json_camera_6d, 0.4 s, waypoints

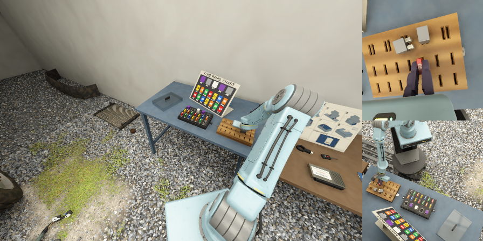R 447 62 875, 28 26 92, 86 35 -36, 7. Base. Head -11 43. Camera 713, 0 -73 -68
{"arm": {"position": [0.447, 0.062, 0.875], "rotation": [0.416, -0.900, 0.127, 0.864, 0.347, -0.365], "gripper": 0.007}, "base": [0.000, 0.000, 0.000], "head": [-0.201, 0.749]}

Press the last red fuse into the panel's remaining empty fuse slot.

{"arm": {"position": [0.406, 0.027, 0.864], "rotation": [0.415, -0.901, 0.128, 0.864, 0.347, -0.365], "gripper": 0.000}, "base": [0.000, 0.000, 0.000], "head": [-0.198, 0.749]}
